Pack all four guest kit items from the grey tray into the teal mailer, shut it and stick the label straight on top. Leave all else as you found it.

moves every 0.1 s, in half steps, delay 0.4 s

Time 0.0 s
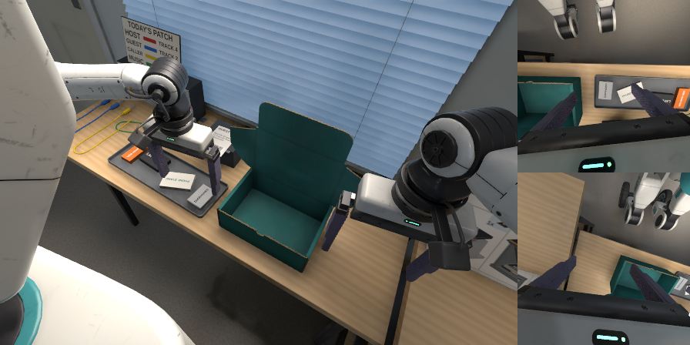C550 R549609295500600500406500535128e565538222 L463630350500600500406500535128e389571352

hold
R502500499
R508500497502500499500
R519500492504500499500
R530500487507500500500
R538504485507500500500
R541508482509498499500
R542514484512496499500
R539522486513494501500
R532528493513492501500e520588472
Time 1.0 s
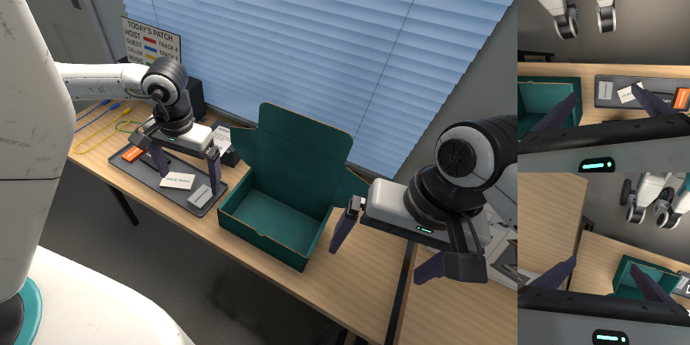C550 R553609294500600503406499535128e567542218 L463630350500600500406500535128e389571352

R522530504512488499500
R511532517513484498500
R502532528513480498500e518602519
R491528537512478497500e514588532
R483522543511478495500e509576542
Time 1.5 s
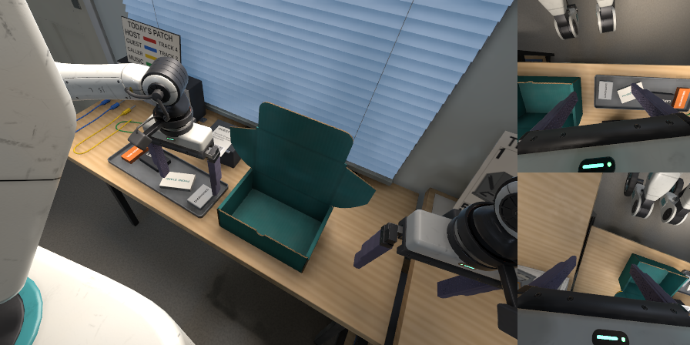C550 R564614290498599515405494530128e573563207 L464630350500600500406500535128e389571352

R475514550512478492500e507568553
R474508551512478492500e503556555
R475502545510480493500
R478498536507484493500
R482498527506488494500
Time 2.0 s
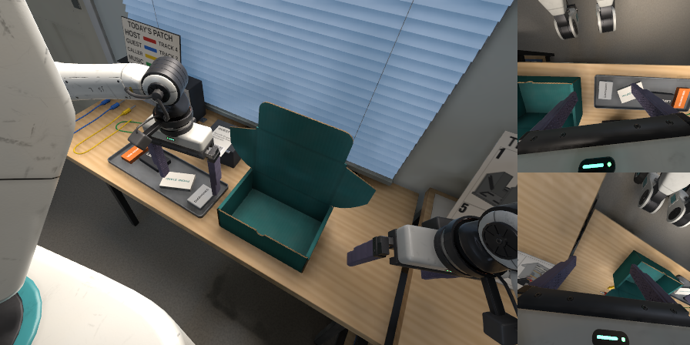C550 R564621297496597525401493513128e577589214 L463630350500600500406500535128e389571352

R489498517
hold
R498500501
R500500500
R500500500500498500500
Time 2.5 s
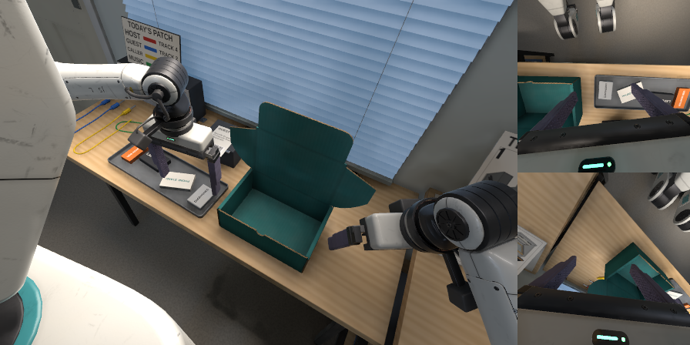C550 R557622310498594534400500493128e577599227 L463630350500600500406500535128e389571352

B500500499
B496500490
B490500474
R501498497 B484501458
R502498496 L503498498 B481501451
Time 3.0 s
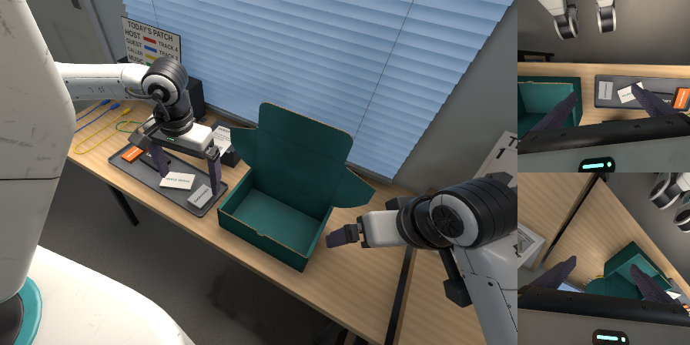C550 R556622311498594534400500492128e577600228 L464630350500600500406500535128e389571352

L502500499 B483501456
B489500471
B496500489
R498502504 L497502503
hold
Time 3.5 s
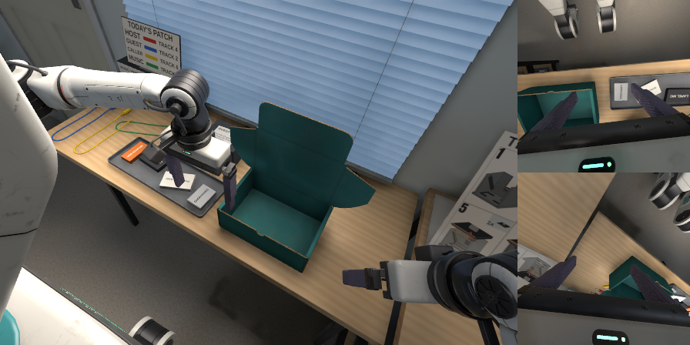C550 R561622292501594534400500503128e572599207 L473630341500600500411500545128e399571351

L500500500
hold
hold
hold
E504499
